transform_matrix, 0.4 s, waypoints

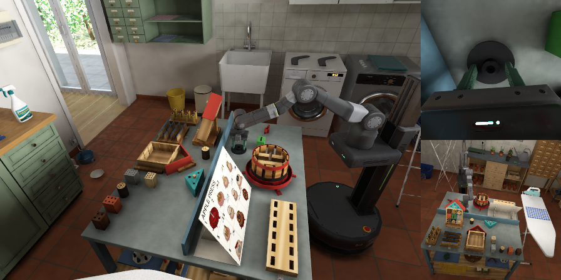R 769 -110 24, 0 0 -100, -92 39 0, 56. Base. Camera 1013 1096 979, -4 -81 -59, -100 8 -4
matrix: -0.388 -0.922 0.001 0.769 -0.922 0.388 0.001 -0.110 -0.001 -0.001 -1.000 0.024; gripper: 0.056
base: 0.000 0.000 0.000

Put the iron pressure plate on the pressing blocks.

matrix: -0.389 -0.921 -0.004 0.769 -0.921 0.389 0.005 -0.110 -0.003 0.005 -1.000 0.022; gripper: 0.016
